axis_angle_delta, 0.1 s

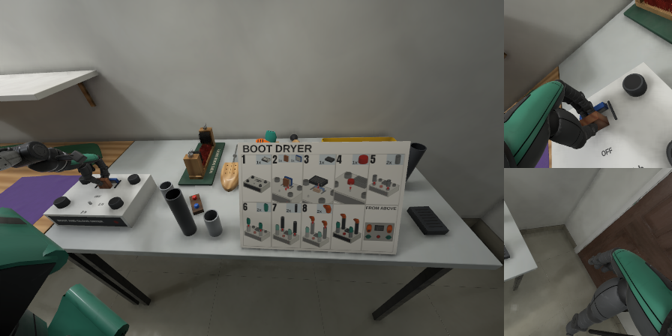R 439 -401 357, -1 1 -100, 82 -58 -1, 96, tips 15 -12 123, 21 106 124, 4 106 125, -13 107 122, -28 104 102. L 326 751 104, 2 4 -100, -90 -44 -3, 9, tips 15 -35 123, 22 -58 125, 7 -58 125, -10 -43 57, -22 -42 51. Base. Head 27 33. Camera 136 39 539, 67 38 -64, 45 -89 -6

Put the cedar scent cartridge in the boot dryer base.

right position: 0.1 0.1 0.0; rotation: -0.98 0.21 -0.05 0.1
left position: 0.0 0.0 -0.8; rotation: -0.16 0.97 -0.19 0.5; gripper: 0.0; thumb: 0.5 -3.4 -1.8; index: -0.2 1.9 -0.8; middle: -0.2 1.8 -0.9; ring: 0.0 -0.1 -0.1; little: 0.1 0.1 0.0
base: 0.0 0.0 0.0
